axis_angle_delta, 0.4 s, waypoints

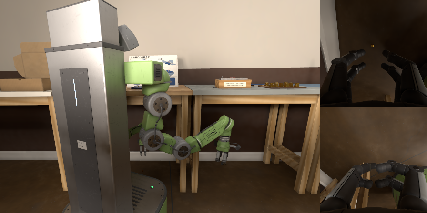R 363 -496 373, 0 0 -100, -99 14 0, 0, tips 1 0 147, 18 11 109, -18 11 109, -18 -11 108. L 556 168 197, -1 0 -100, -86 -50 1, 39, tips 18 28 147, 18 -28 147, -18 -28 147, -18 28 147. Base. Camera -546 -490 909, 89 39 -21, 40 -92 -1

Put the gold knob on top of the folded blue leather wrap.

right position: 0.1 0.0 -9.5; thumb: 0.0 0.0 0.0; index: 0.0 0.0 0.0; middle: 0.0 0.0 0.0; ring: 0.0 -0.1 0.0
left position: 0.8 0.0 -10.0; rotation: 0.03 -0.28 0.96 2.1; gripper: 3.9; thumb: 0.0 0.0 0.0; index: 0.0 -0.1 0.0; middle: 0.0 0.0 0.0; ring: 0.0 0.0 0.0
base: 0.0 0.0 0.0
